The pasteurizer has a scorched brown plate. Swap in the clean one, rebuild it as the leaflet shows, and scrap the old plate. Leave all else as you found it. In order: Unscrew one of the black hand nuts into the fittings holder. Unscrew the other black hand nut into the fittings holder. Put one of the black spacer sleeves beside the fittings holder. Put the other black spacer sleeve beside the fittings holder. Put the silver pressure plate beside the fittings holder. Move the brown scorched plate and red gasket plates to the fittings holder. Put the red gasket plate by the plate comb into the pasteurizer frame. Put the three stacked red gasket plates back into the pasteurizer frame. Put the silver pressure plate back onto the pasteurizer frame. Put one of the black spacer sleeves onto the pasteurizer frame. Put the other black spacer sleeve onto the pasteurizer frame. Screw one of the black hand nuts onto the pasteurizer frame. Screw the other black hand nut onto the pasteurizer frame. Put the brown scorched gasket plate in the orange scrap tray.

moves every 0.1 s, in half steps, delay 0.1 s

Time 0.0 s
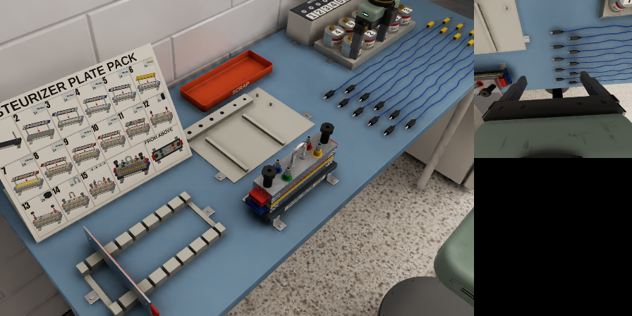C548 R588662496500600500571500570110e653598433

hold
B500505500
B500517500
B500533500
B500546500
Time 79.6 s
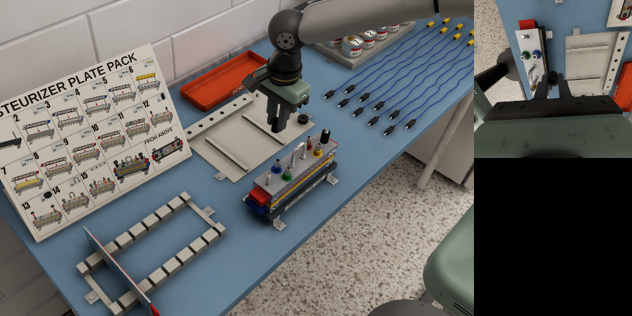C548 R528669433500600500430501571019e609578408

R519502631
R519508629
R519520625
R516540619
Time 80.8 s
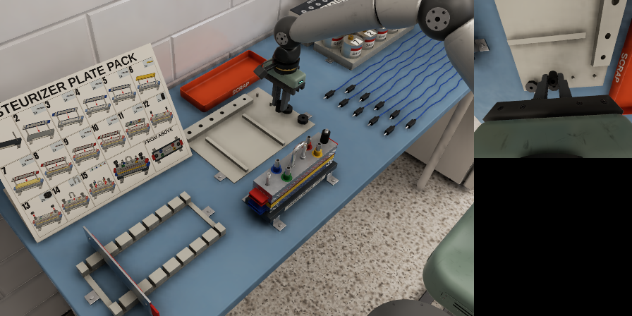C548 R536707488500600500430500571019e601605441

R500506498
hold
hold
R500508500
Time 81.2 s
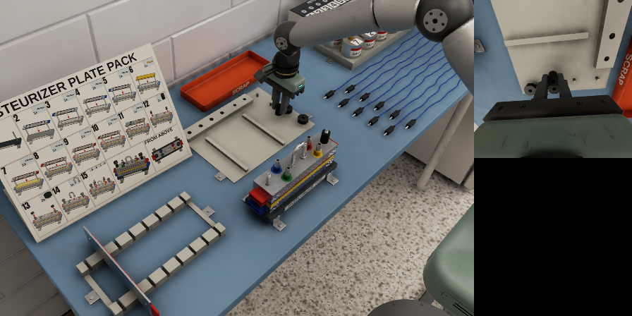C548 R536709488500600500430500571019e600606441

R500516500
R500520500
R500516500
R500510500
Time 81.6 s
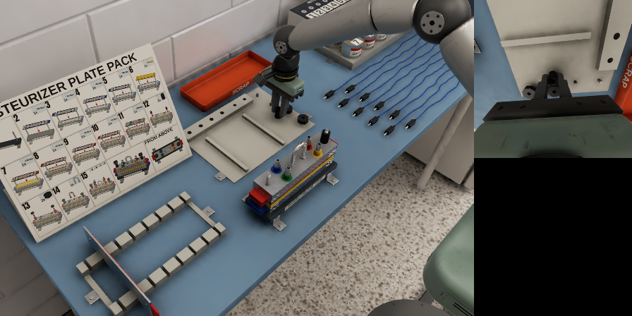C548 R536712488500600500430500571019e599607442

R500504500500500500515
hold
hold
hold
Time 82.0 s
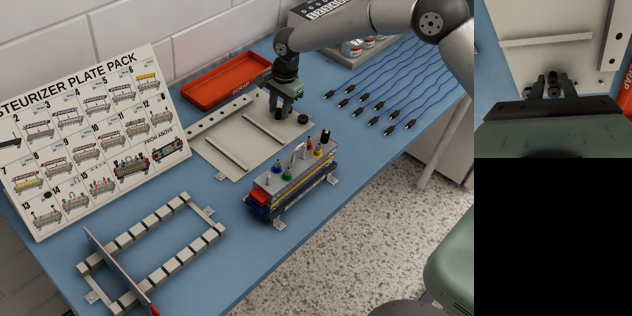C548 R536713488500600500430500571034e599608442

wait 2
R500480500
R500458500
R500430500
R500406498
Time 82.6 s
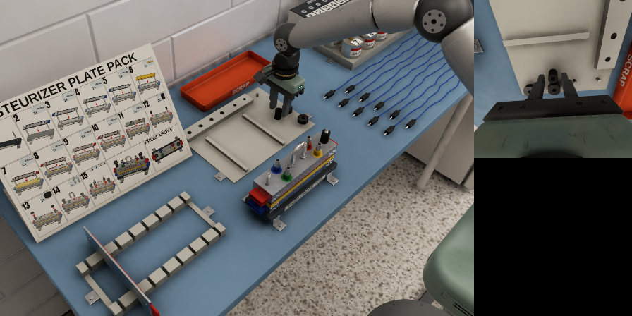C548 R536708488500600500430500571034e600606441

R505390490
R511386477
R523400453
R536420426
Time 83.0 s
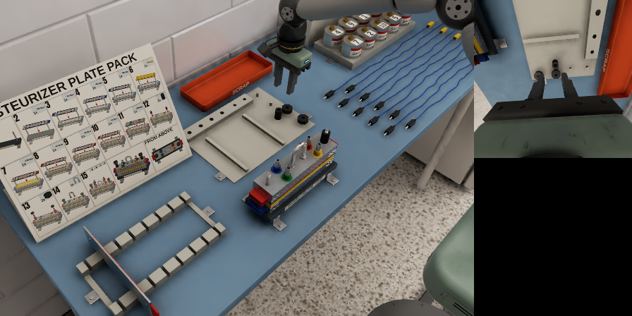C548 R538685486500600500430500571034e606595435

R545450405
R550476393
R554492389
R554498391
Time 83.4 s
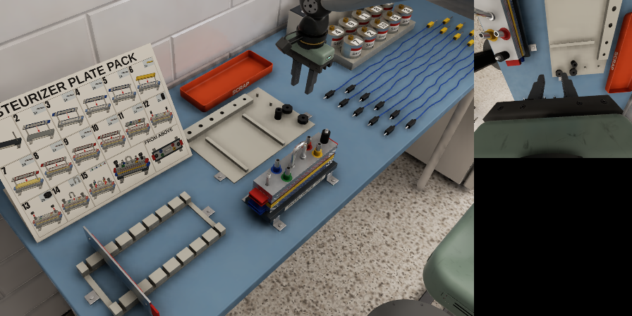C548 R547673466500600500430500571034e617579421

R549504399
R541510414
R527520444
R513528475
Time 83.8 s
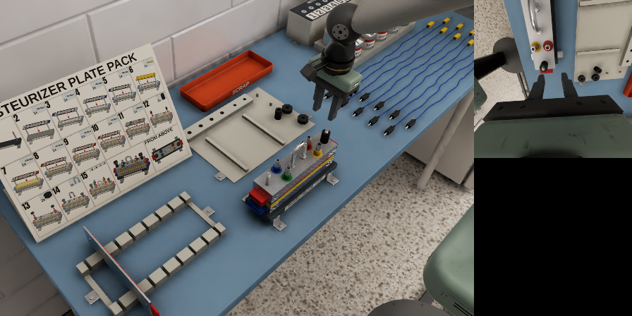C548 R557674443500600500430500571034e627569408

R502520494
hold
R500500500
hold
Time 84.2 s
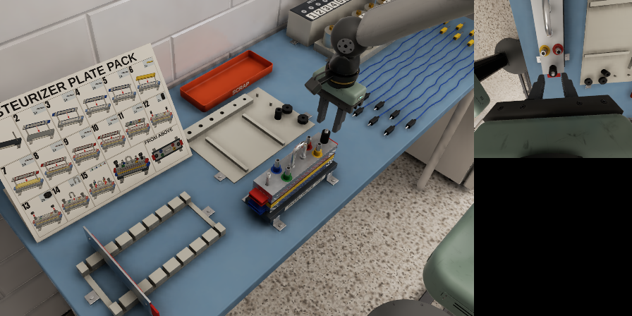C548 R559677440500600500430500571034e627569407

hold
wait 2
R500514500
R498528500
R498534500
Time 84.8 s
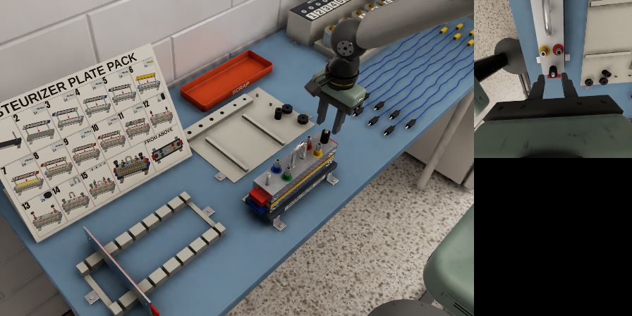C548 R559680440500600500430500571034e627570408

R500534500
R500528500
R500520500
R502510500
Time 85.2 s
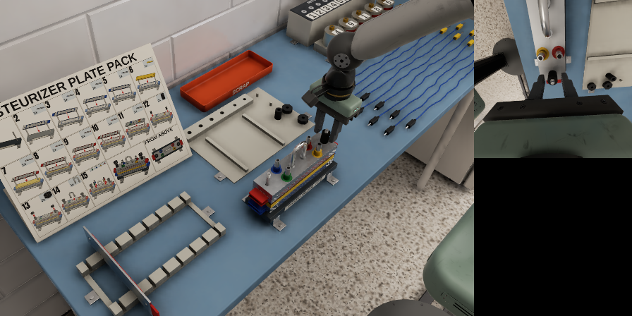C548 R558686440500600500430500571034e623572410

hold
hold
R500500500500500500466
hold
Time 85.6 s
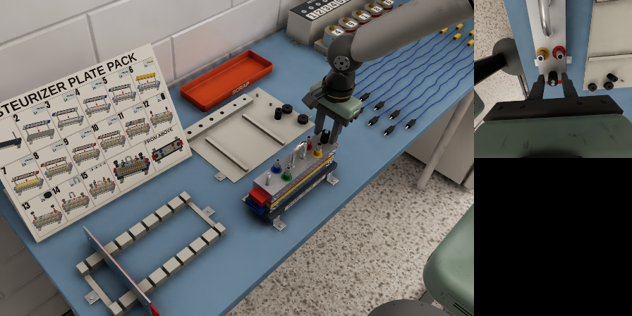C548 R559687440500600500430500571033e623572411

hold
hold
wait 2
R500484500
R500466500
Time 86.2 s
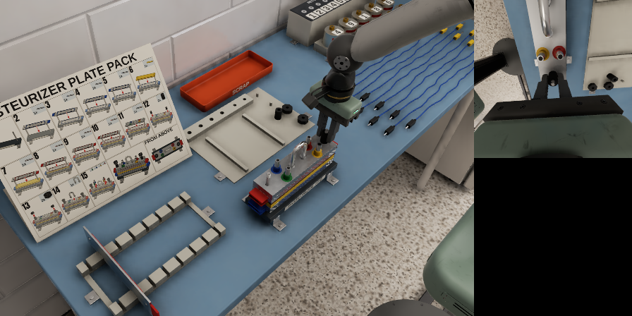C548 R559687440500600500430500571019e623572411

R500456500
R498452502
R497444510
R491442525
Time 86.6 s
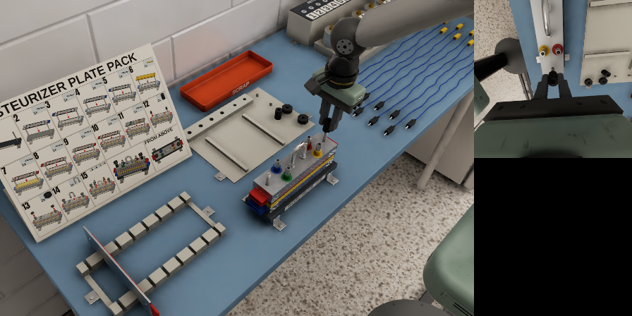C548 R558677440500600500430500571019e627570408

R479458561
R467484596
R462502614e451538559
R462514612
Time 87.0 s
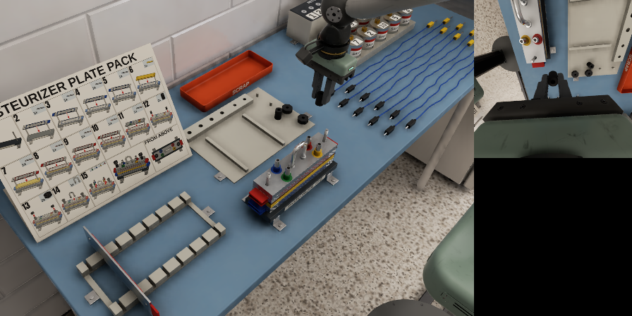C548 R553669457501600499430501571019e625572412

R467544596
R474578580
R483604547
R493616516
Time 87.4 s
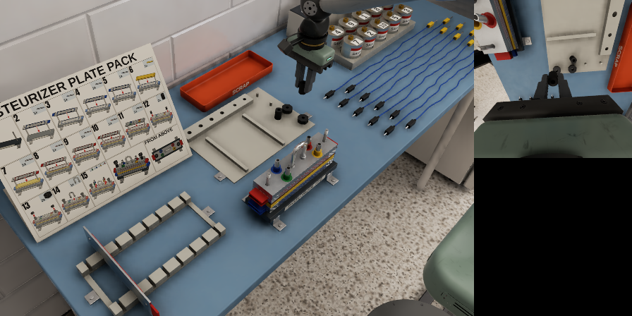C548 R547681476501600499430501571019e614583427

R498612502
R500598500
R500572498
R500546498
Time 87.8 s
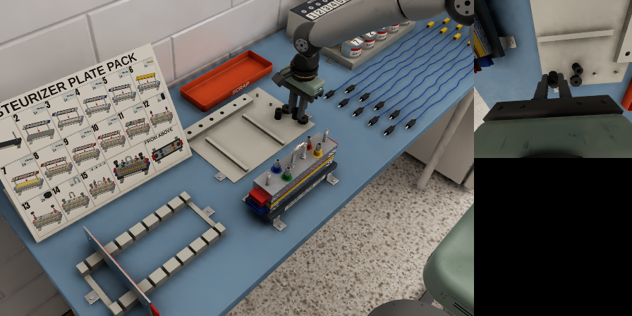C548 R547705478501600500430501571019e607593434

R500522498
hold
hold
hold
R500508500
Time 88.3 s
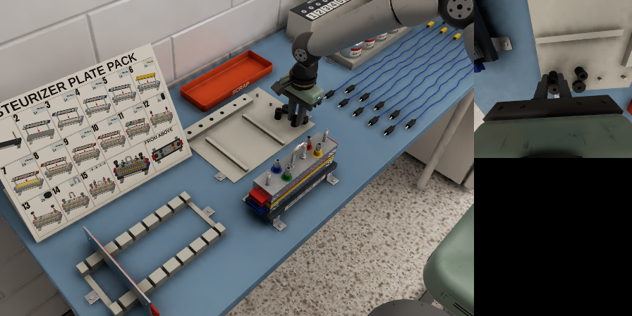C548 R547709477500600500430500571019e605596436

R500516500
R500518502
R500516500
R500510500
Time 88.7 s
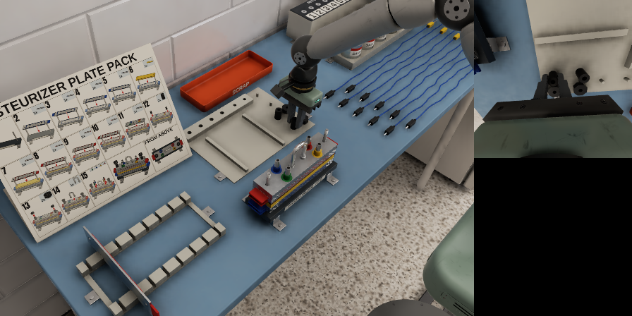C548 R547712477500600500430500571019e605597437

R500504500500500500515
hold
hold
hold
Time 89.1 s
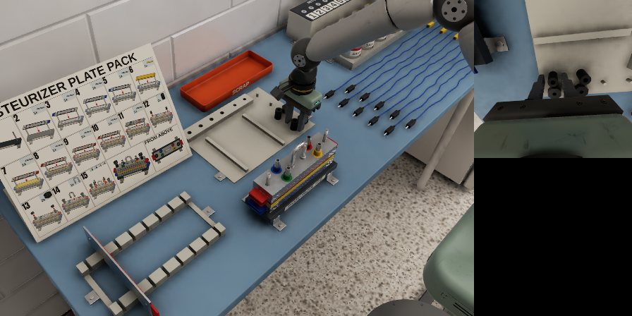C548 R547713477500600500430500571034e604598437

hold
hold
R500478500
R500454500
R500426500
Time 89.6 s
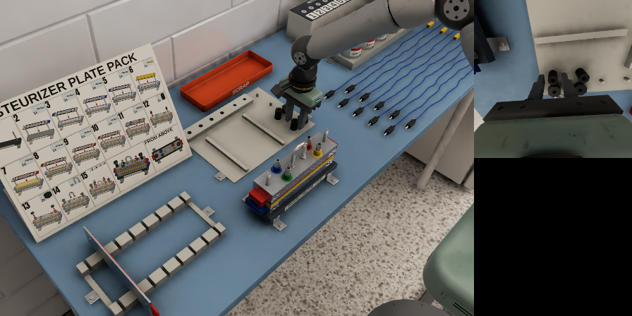C548 R547710477500600500430500571034e605597436

R498402498
R500384492
R499380478500500500534
R495390450
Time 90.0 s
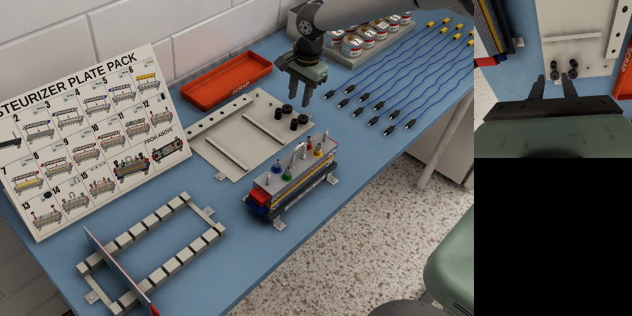C548 R547687476500600500430500572034e611588431

R492410422
R490442396
R490470380
R487488373
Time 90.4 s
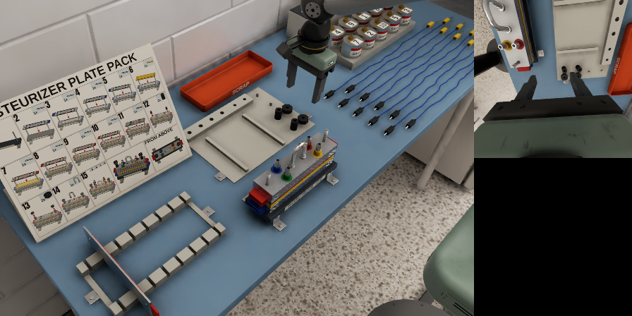C548 R544670457500600500430500571068e617577418

R489498374
R490502382
R490502396
R492510430
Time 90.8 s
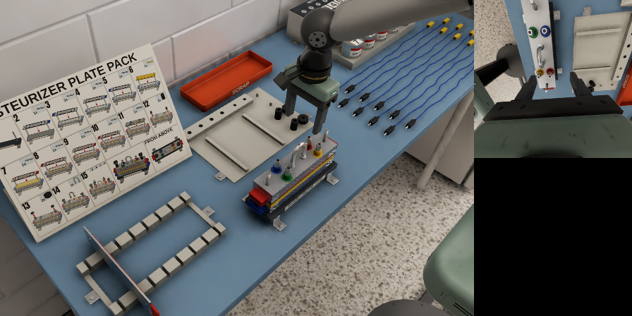C548 R542670430500600500430500571068e619572407

R496520464
R499516488
R500506496
hold
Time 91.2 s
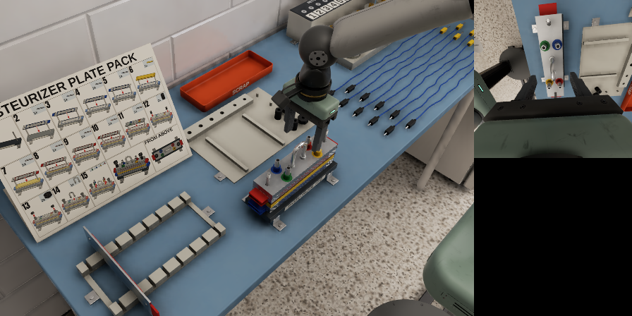C548 R541672422500600500430500571068e619572404

hold
hold
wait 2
R500518500
R500538500
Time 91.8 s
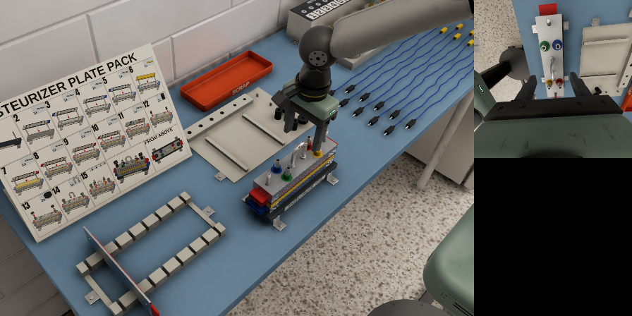C548 R541673422500600500430500571068e618572404

R500552500
R500560500
R500560502
R500554500
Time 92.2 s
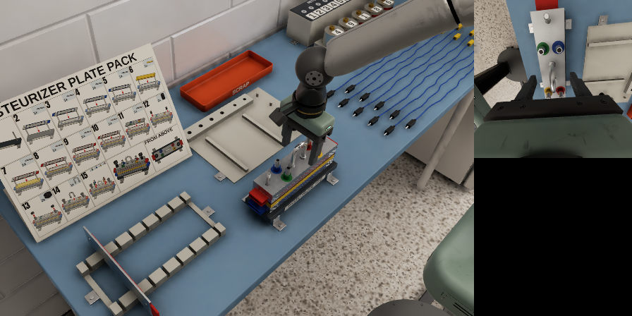C548 R541685423500600500430500571068e614574406

R500540500
R500526500
R500512500
hold
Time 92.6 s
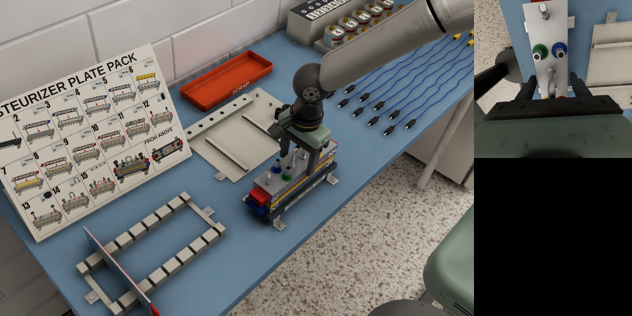C548 R541693423500600500430500571068e610577408

hold
R500500500500500500460
R500500500500500500460
R500500500500500500460
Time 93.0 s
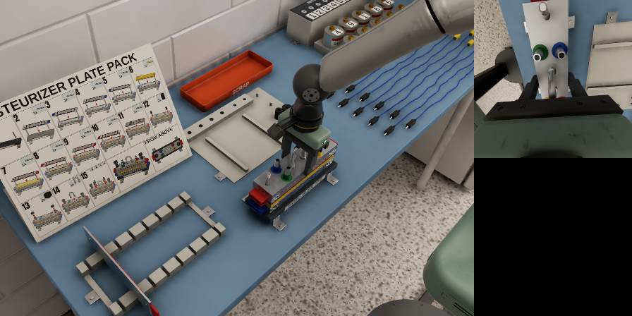C548 R541693423500600500430500571057e610577408

R500500500500500500490
R500500500500500500490
R500500500500500500490
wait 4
R500482500
R500464500
R500452500
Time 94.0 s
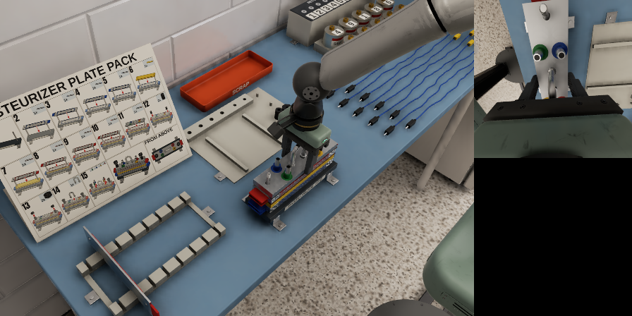C548 R541691423500600500430500571058e610577408

R500444500
R498440502
R494444506
R474460533
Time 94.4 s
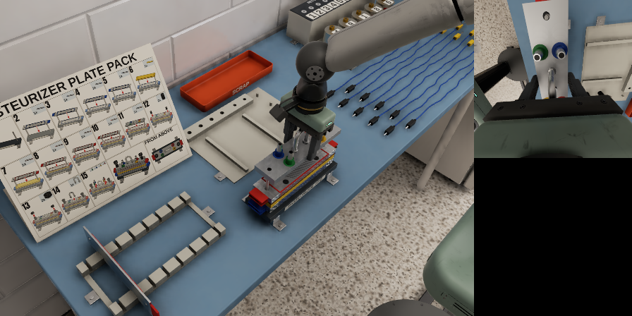C548 R541679423500600500430500571058e615574406

R451476565
R435490588
R427496594
R423500598
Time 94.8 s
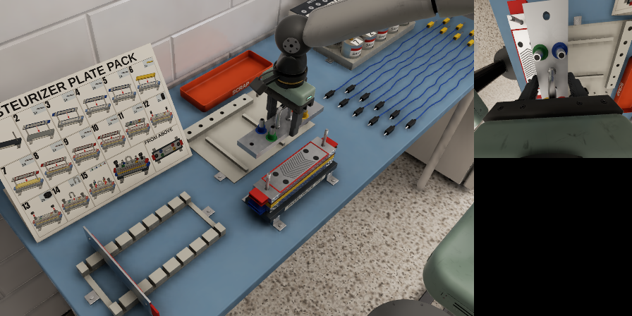C548 R529675438501600500430501571058e610579412

R423504600
R425520598
R431540590
R442570573
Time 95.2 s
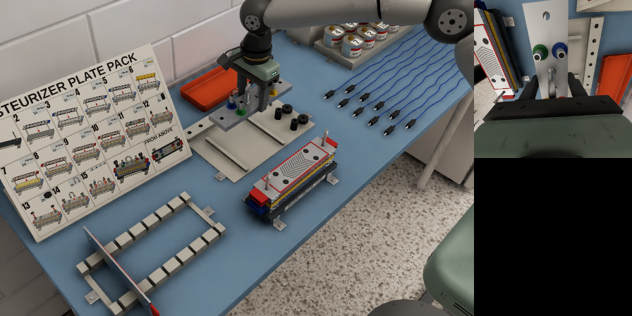C548 R513679460501600500430501571058e595596424

R459594552
R476602531
R489594515
R496570502
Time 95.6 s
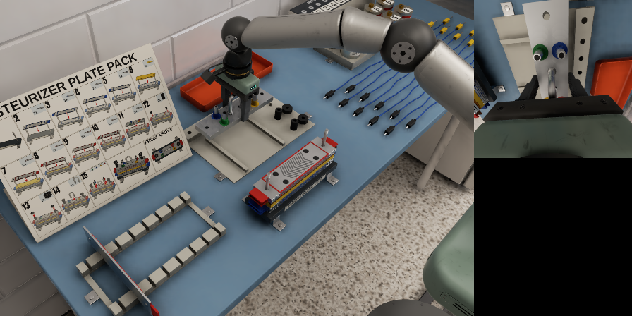C548 R505700471501600500430501571058e584617432

R498544498
R500518498
hold
R502496498
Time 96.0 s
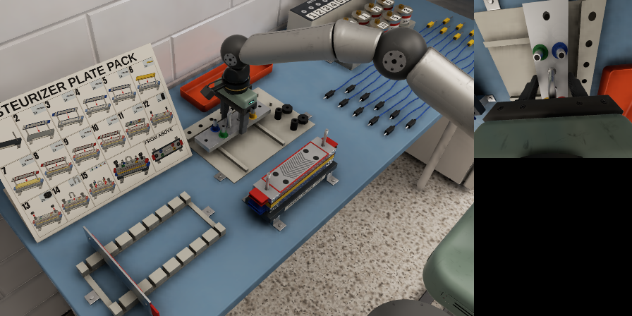C548 R505709471500600500430500571058e582623433

hold
R500496500
hold
R500504500
R500512500
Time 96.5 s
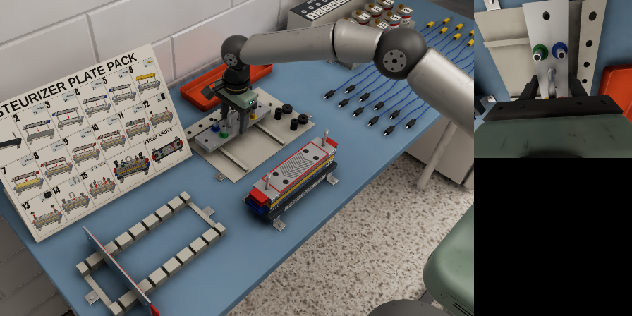C548 R505709471500600500430500571058e582623433

R500514500
R500512500
hold
R500502500500500500510
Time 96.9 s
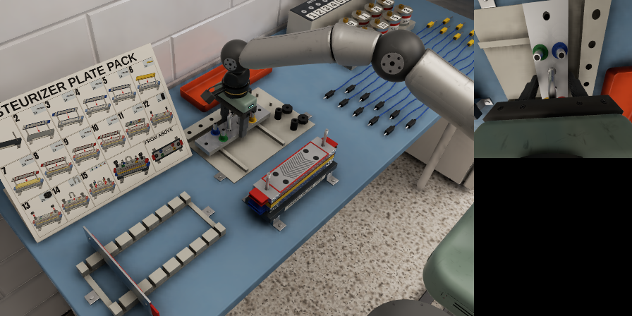C548 R505712471500600500430500571058e582624433

hold
hold
hold
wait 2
R500482500
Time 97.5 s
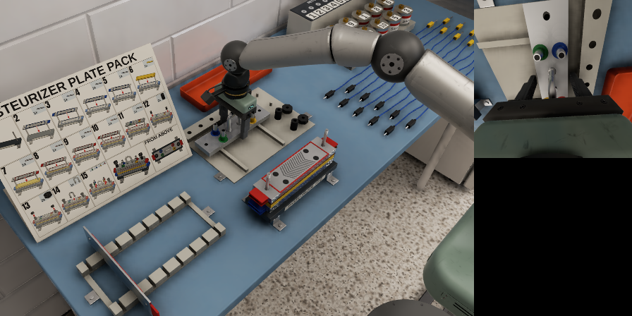C548 R505713471500600500430500571068e582625433

R502458498
R504426496
R507406490
R521396473
